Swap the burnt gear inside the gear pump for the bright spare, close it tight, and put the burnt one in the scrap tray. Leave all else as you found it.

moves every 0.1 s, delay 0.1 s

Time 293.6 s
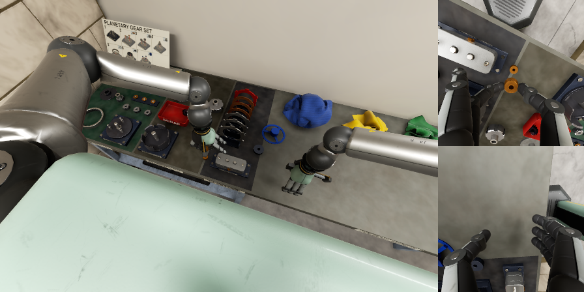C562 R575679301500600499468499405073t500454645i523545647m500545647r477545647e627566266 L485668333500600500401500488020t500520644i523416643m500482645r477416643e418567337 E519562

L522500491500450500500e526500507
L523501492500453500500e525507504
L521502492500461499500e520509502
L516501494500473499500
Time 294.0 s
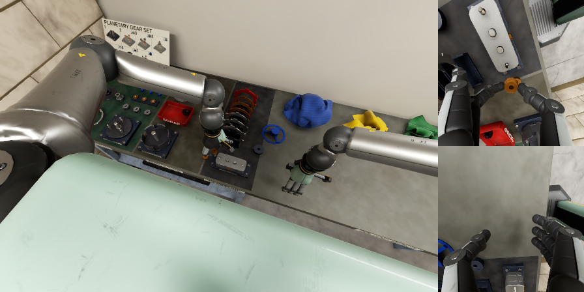C562 R575679301500600499468499405073t500454645i523545647m500545647r477545647e627566266 L495668330500600500440500420020t500520644i523416643m500482645r477416643e430569340 E519562

L509500495500483500500
L503499497
L500499499
L499499499500500499500
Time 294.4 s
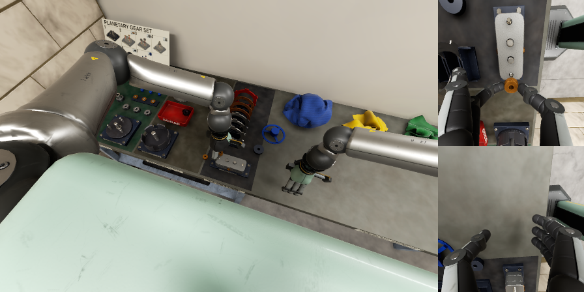C562 R575679301500600499468499405073t500454645i523545647m500545647r477545647e627566266 L499668329500600500457500410020t500520644i523416643m500482645r477416643e433570340 E519562

hold
L499499499500500500500
hold
hold
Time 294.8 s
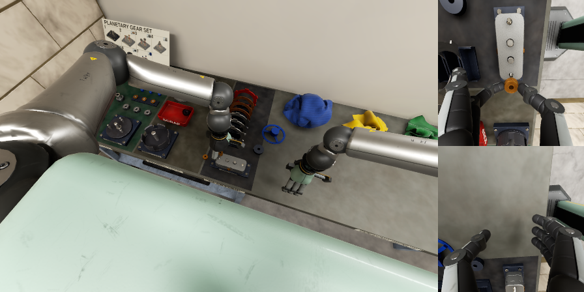C562 R575679301500600499468499405073t500454645i523545647m500545647r477545647e627566266 L499668329500600500458500409020t500520644i523416643m500482645r477416643e432570340 E519562

L499506500500504500500
L498513500500508500500
L498517499500507500500
L498517500
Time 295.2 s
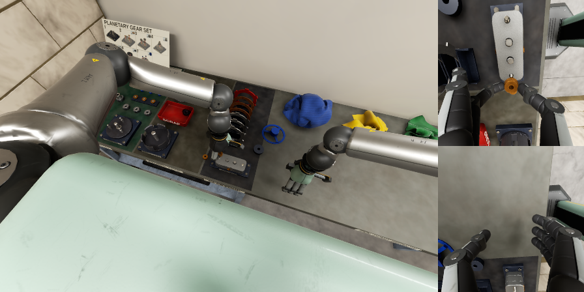C562 R575679301500600499468499405073t500454645i523545647m500545647r477545647e627566266 L499672329500600500451500413020t500520644i523416643m500482645r477416643e432573339 E519562

L499513500501501500500
L499508499
L500506498
L500505499
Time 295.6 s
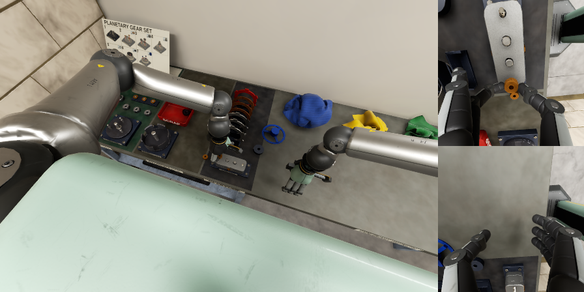C562 R575679301500600499468499405073t500454645i523545647m500545647r477545647e627566266 L498677329500600500450500414020t500520644i523416643m500482646r477416643e433575339 E519562

L500503499
hold
hold
L500500500500512500500t500491497m500513495
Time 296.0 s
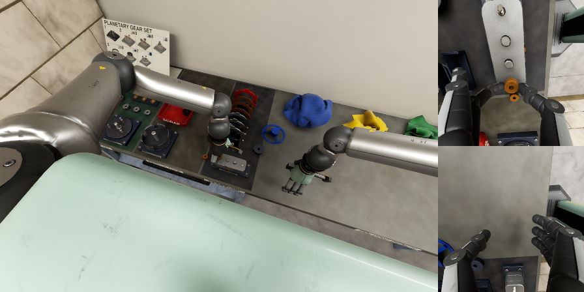C562 R575679301500600499468499405073t500454645i523545647m500545647r477545647e627566266 L498679329500600500450500414020t500520644i523416643m500482645r477416643e433576339 E519562

L500500500500526500500t500491498m500512496
L500499500500538500500t500492498m500511497e506491503
L501500500500547500500
L501500499501551500500t500492498m500510497e508488504
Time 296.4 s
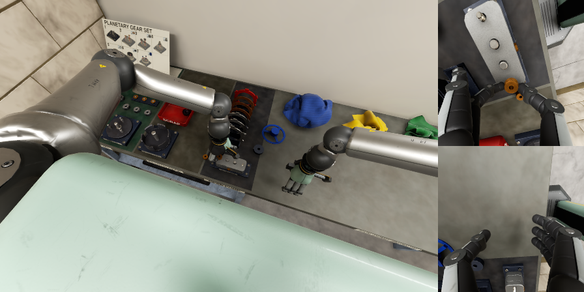C562 R575679301500600499468499405073t500454645i523545647m500545647r477545647e627566267 L499679329500600500418500442021t500521645i523416643m500483646r477416643e435573340 E519562

L501500499501552500500t500492498
L501500499500551500500m500509497
L500500499500552500500t500493498e509488503
L500500499500553500500
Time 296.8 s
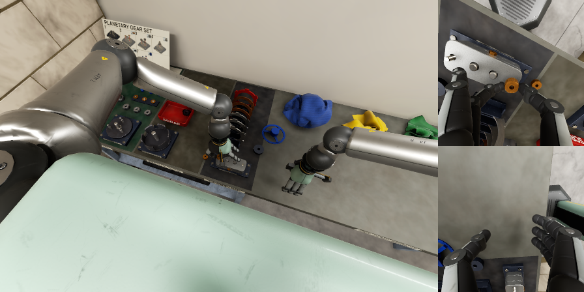C562 R575679301500600499468499405073t500454645i523545647m500545647r477545647e627566267 L499679329500600500401500515021t500521645i523416643m500483646r477416643e438568341 E519562

L500500499501551500500
L500500498501551500500
L500500498501552500500e512488502
L500500499500552501500
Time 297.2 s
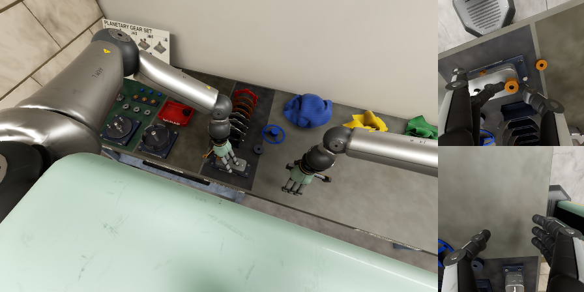C562 R575679301500600499468499405073t500454645i523545647m500545647r477545647e627566267 L499679329500600500440500580021t500521645i523416643m500483646r477416643e441563342 E519562

L500500499500551501500
L500500498500553500500e504495501
L500500498500551500500
L500500499501551500500e499502500
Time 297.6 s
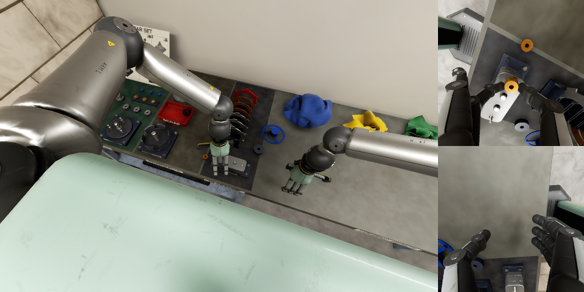C562 R575679301500600499468499405073t500454645i523545647m500545647r477545647e627566267 L499679329500600500513500599021t500521645i523416643m500482646r477416643e444559343 E519562

L500500499501553500500
L499500499500552500500e499501500
L499500499500551500500e499501500
L500500499500551500500e498502500
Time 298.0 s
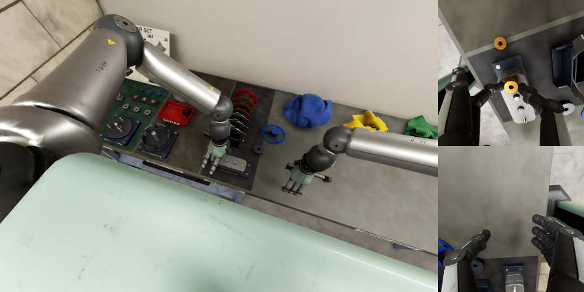C562 R575679301500600499468499405073t500454645i523545647m500545647r477545647e627566267 L499679328500600500573500569021t500520645i523416643m500482646r477416643e444559343 E519562

L499500499501553500500e501503499
L499500499501553500500e500504499
L499500499501552500500
L499500499500551500500e500501500
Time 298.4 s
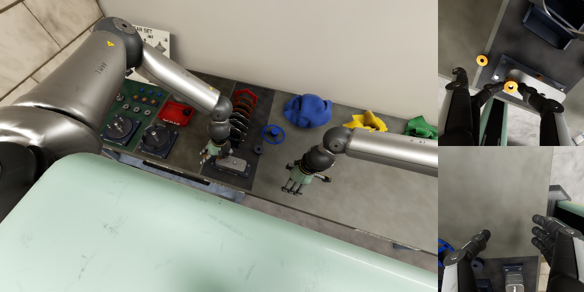C562 R575679301500600499468499405073t500454645i523545647m500545647r477545647e627566267 L499680328500600500599500489021t500520645i523416643m500481646r477416643e443559343 E519562

L499500499500551500500e498502500
L499500500500551500500
L499500500501550500500e502499500
L500500500501542500500e499502500
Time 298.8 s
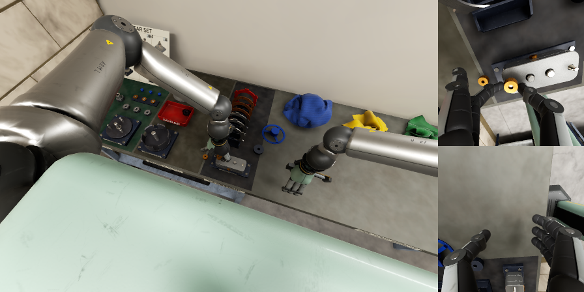C562 R575679301500600499468499405073t500454645i523545647m500545647r477545647e627566266 L498679328500600500571500430021t500520644i523416643m500481646r477416643e444558343 E519562

L500500500500532500500
L500500500500518500500
hold
hold
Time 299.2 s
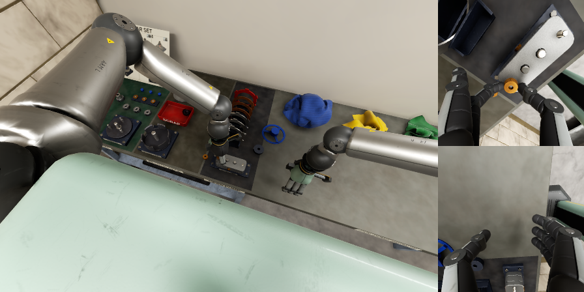C562 R575679301500600499468499405073t500454645i523545647m500545647r477545647e627566267 L498679329500600500531500405021t500520645i523416643m500482646r477416643e444558343 E519562

L500500499500499500500t500495499i500496498m500508498r500496498
L501500499500497500500t500498499i500499499m500503499r500499499
L501499499500491500500t500501500i500501500m500499500r500501500
L501498499500484500500i500501501r500501501
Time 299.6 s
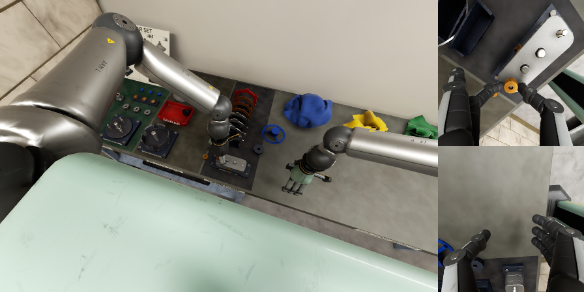C562 R575679301500600499468499405073t500454645i523545647m500545647r477545647e627566267 L498679329500600500532500405021t500520645i523414642m500481646r477414642e444558343 E519562

L501497499500472500500t500501500i500503502r500503502
L500496499500459500500t500501500m500499500
L499497499500450500500t500504500i500497498m500498500r500497498
L498497499500445499500m500498500
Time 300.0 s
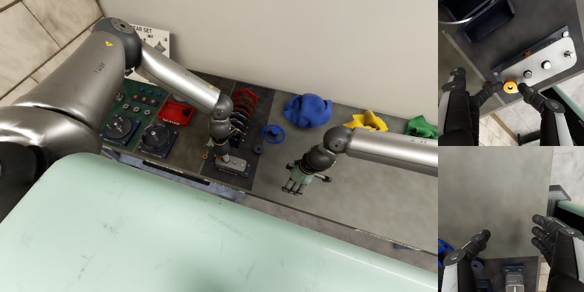C562 R575679301500600499468499405073t500454645i523545647m500545647r477545647e627566266 L499678329500600500567500425025t500521645i523417644m500479647r477417644e442561342 E519562

L499498499500444499500
L499499499500444500500i500495497r500495497
L499500499499442500500i500490493r500490493e496512497
L499499500500441500500t500501500i500490493r500490493
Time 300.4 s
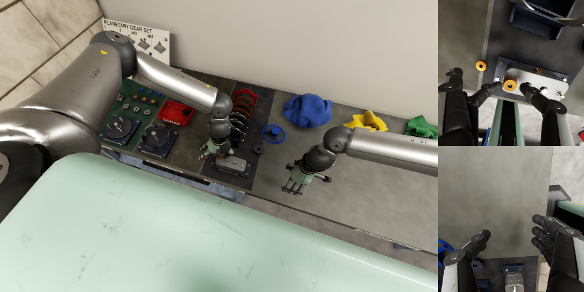C562 R575679301500600499468499405073t500454645i523545647m500545647r477545647e627566266 L499678328500600500600500510030t500525645i523411640m500477647r477411640e437568341 E519562

L500499500500443500500i500494496m500499500r500494496
L500500499500442499500i500496497r500496497
L499500499500442499500i500495496r500495496
L499499499500442500500i500494495r500494495e496510497
